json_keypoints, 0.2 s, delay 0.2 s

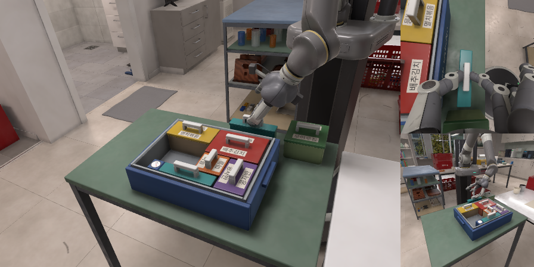R 484 10 840, 8 -55 -83, -95 -31 11, 8, tips 0 -18 174, 30 115 164, 0 13 176, -30 115 165. Camera 1091 445 1287, -55 -62 -56, -71 70 -9
{"arm": {"points": [473.9, 75.6, 939.6, 497.0, 14.2, 838.1, 470.6, 5.7, 841.1], "thumb": [0.0, -18.3, 174.4], "index": [30.3, 115.3, 164.4], "middle": [0.0, 12.9, 175.8], "ring": [-30.3, 114.8, 164.7]}}

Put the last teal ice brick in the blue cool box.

{"arm": {"points": [477.3, 72.3, 974.7, 499.3, 10.6, 873.6, 480.7, 3.7, 875.8], "thumb": [0.0, 0.3, 166.6], "index": [30.3, 102.4, 172.7], "middle": [0.0, -11.4, 163.5], "ring": [-30.3, 101.8, 173.0]}}
